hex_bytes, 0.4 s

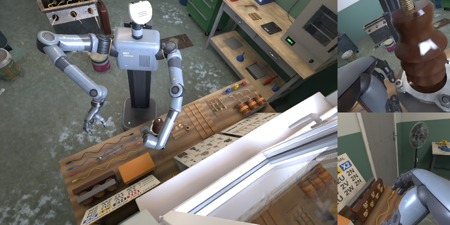R -294 1019 399, 36 76 -54, -84 0 -55, 72, tips 17 2 124, 28 91 125, 6 91 124, -13 40 66. L 9 1218 461, 18 98 10, 53 -1 -85, 13, tips 18 -27 107, 26 -69 110, 6 -43 74, -13 -40 66. Base. Camera 1344, 11 88 46, 99 -12 0

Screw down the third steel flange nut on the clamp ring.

8008008008008008004058008008008008008008008008008008008008E67EE8318088067FEE2E8008008008088187EE8008008008008008007FF8007FD
